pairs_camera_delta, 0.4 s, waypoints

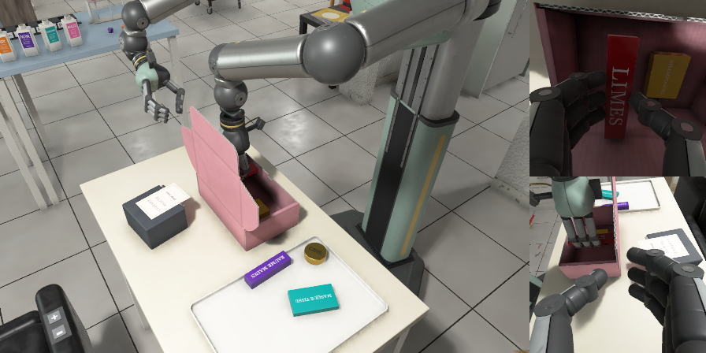R -249 -175 1089, 49 84 -21, -82 38 -43, 21, tips 0 -21 145, 23 19 146, 0 19 146, -23 19 146. L -77 -12 1081, 0 76 65, 57 54 -62, 24, tips 0 21 145, 23 -20 146, 0 -20 146, -23 -20 146. Base. Camera 805, 0 -75 -66

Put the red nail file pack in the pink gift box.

R: position x=+0 y=+0 z=+0 rotation rx=+0.1 ry=+0.0 rz=+0.0 grip=+1 thumb thumb_x=+0 thumb_y=+1 thumb_z=+0 index index_x=+0 index_y=+0 index_z=+1 middle middle_x=+0 middle_y=+0 middle_z=+1 ring ring_x=+0 ring_y=+0 ring_z=+1 | L: position x=+1 y=+52 z=+42 rotation rx=+0.1 ry=+0.0 rz=+0.1 grip=-15 thumb thumb_x=+0 thumb_y=-8 thumb_z=-2 index index_x=+0 index_y=+4 index_z=-1 middle middle_x=+0 middle_y=+4 middle_z=-1 ring ring_x=+0 ring_y=+4 ring_z=-1 | base forward=+0 left=+0 turn_left=+0.0
